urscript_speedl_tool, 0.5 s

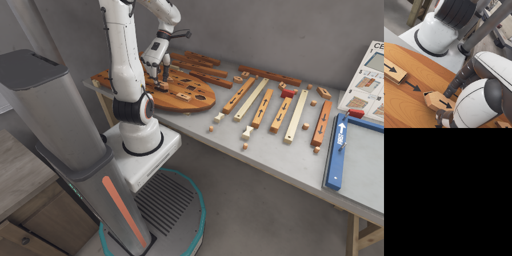R -157 475 836, 0 100 0, -53 0 -85, 14, tips 22 41 176, 22 89 178, 9 64 89, -15 61 79, -31 59 72. Base. Camera 1409, -1 69 73, 100 1 0

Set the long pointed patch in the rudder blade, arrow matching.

speedl(in_tool([0.003, 0.002, 0.000, 0.00, 0.00, 0.00]), a=5)
rq_move(255)
set_thumb([0.000, 0.000, 0.000])
set_index([0.000, 0.000, 0.000])
set_middle([0.000, 0.000, 0.000])
set_ring([0.000, 0.000, 0.000])
set_little([0.000, 0.000, 0.000])
set_base([0.000, 0.000, 0.000])
